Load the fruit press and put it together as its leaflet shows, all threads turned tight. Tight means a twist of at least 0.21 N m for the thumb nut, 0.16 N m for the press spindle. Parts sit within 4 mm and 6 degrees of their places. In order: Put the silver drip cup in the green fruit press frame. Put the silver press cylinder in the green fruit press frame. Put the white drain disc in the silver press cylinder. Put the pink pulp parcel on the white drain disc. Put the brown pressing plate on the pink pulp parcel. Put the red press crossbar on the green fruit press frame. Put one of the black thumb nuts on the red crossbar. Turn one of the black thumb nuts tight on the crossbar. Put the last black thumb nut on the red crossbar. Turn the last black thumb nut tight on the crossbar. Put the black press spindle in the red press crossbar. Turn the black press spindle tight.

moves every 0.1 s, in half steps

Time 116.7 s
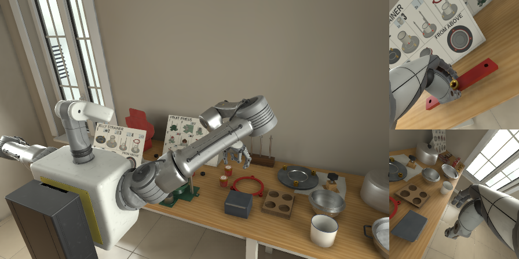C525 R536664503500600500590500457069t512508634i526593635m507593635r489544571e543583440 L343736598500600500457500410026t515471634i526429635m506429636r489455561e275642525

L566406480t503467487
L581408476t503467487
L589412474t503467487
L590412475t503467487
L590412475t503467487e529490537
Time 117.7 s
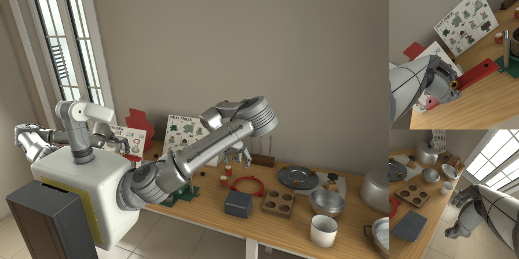C525 R536664503500600501590500457069t512508634i526593635m507593635r489544571e543583440 L388693587500600500457500410026t515471634i526429635m506429636r489453560e288635541

L607440472501500498500t502467487e588526568
L613450470t502467488e596522570
L615462469t502467488
L618466468t502467487
L619478466t502467487
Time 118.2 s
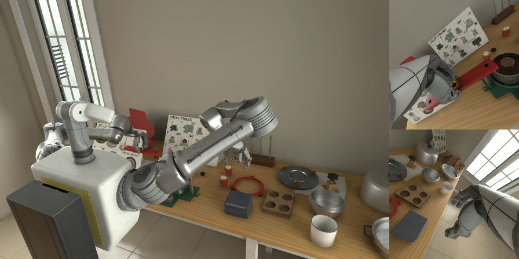C525 R536664503500600500590500457069t512508634i526593635m507593635r489544571e543584439 L417683580500600501457501410026t515471634i526430635m506429636r489453560e313641558

L619490466t502467487
L618500468t502467487
L618504468t502467487e632518525
L616508467t502467487e625514515
L611506469t502467488e620512506
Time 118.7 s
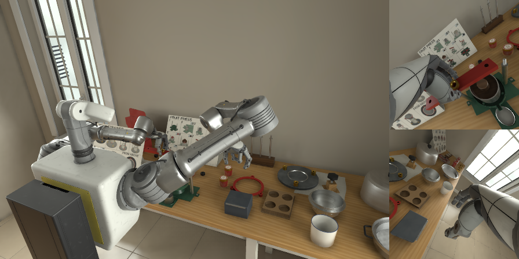C525 R536665503500600500590500457069t512508634i526593635m507593635r489544571e543583440 L448684572500600500457500410026t515471634i526429635m506429636r489453560e346647566

L589508473t502467488e597514500
L566504482t502467488e570512497
L533502491t502467487e537508497
L511498496t502467487e516500499
Lt502467487
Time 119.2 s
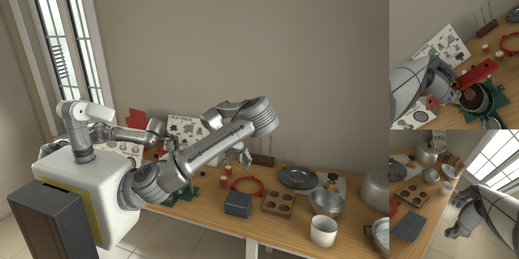C525 R536665503500600500590501457069t512508634i526593635m507593635r489544571e543583439 L460686569500600501457501409026t515471634i526430635m506429636r489453560e362648566

Lt502467488
Lt502467488
L496496498t502467488
L496502500t502467487
L494514504t502467488
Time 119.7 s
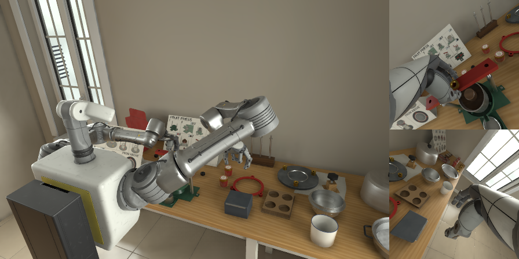C525 R536665503500600501590501457069t512508634i526593635m507593635r489544571e543583439 L460686569500600501457501410026t515471634i526430635m506429636r489453560e362649566

L495524506t501467488
L496524505t501467488
L497522501t501467488
L496524498t501467488
L496526498t501467487
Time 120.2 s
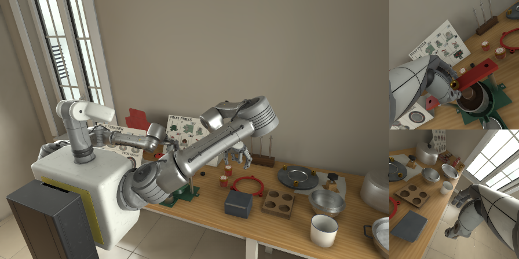C525 R536665503500600501590501457069t512508634i526593635m507593635r489544571e543583439 L460694570500600501457501410026t515472634i526430635m506429636r489453560e361653565

L496528498t501466487
L496526498t501466487
L498520499t501467488
L498512499t501467488
Lt501467488
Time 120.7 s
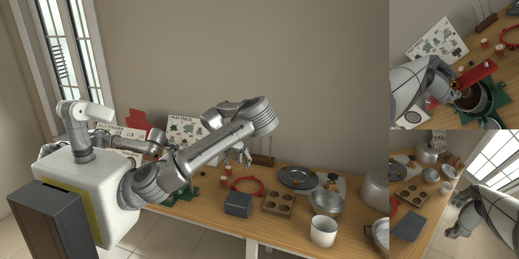C525 R536665503500600501590501457069t512508634i526593635m507593635r489544571e543583439 L460699570500600501457501410026t515472634i526430635m506430635r489453560e360657564

Lt501466488
Lt501466488
Lt501467487
L496500498t500482496i498509498m500509497
Lt500499500i500500501m500501500
Lt500501500i500499500m500499500
hold
Lt500500499i500499499m500499499
Lt500501500
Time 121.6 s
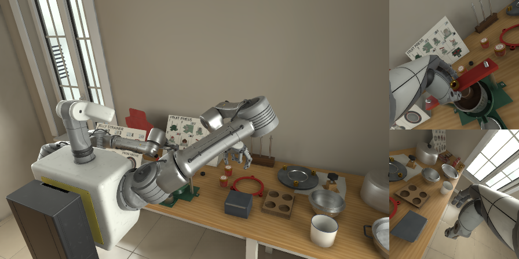C525 R536665503500600501590501457069t512508634i526593635m507593635r489544571e543583440 L460700570500600501457501410031t515474634i526427636m507427635r489453560e360657564

Lt499504500i500495500m500495500
Lt499507500i500492500m500491500r500502505
Lt499504500i499494500m500494500
Lr500501506
Lt500499500r500501506
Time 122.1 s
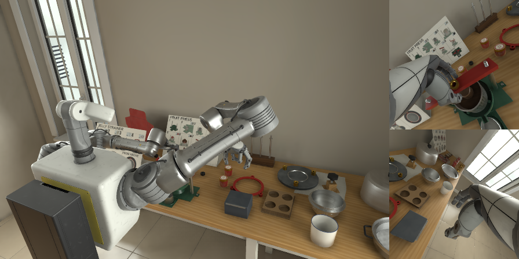C525 R536665503500600501590501457069t512508634i526593635m507593635r489544571e543583440 L459700570500600501457501410043t514479634i526420635m507420635r489455566e360657564

Lr500501505
R487502509500510500500t500502500i500496500m500496500 L498486499r500501504
R469508530500528500500t501506500i500493500m500493500 L498466499r500501502
R450516552498546499500t501509500i500490500m500490500 L493444501500504500500e498462510
R436522568498560499500t502510500i500495500m500495500 L484430506500512500500e483450512
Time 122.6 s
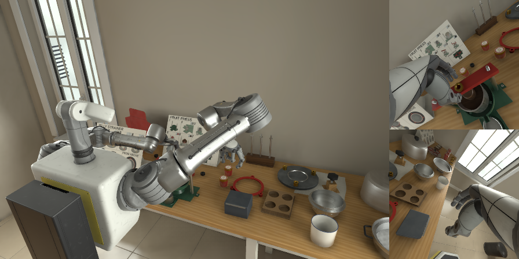C525 R530667510500600500578500437055t513514634i526585635m507585635r489544571e540584451 L459692570500600501456501410042t514478634i525420635m507420635r489457571e360653565

R429526573500568500500t501504500i500495500m500495500 L460430515500520500500
R428526575502570501500t501503500m500497500 L426438528498526499500
R427526572502570501500t500500499i500499500m500499500 L398450535497530501500
R427524572502570501500t500506499i499497499m500497499r500500499 L388458539497532501500
R429524573502570501500t500502500i500499500m500499500r500500501e452552586 L387460541500532500500e363452477
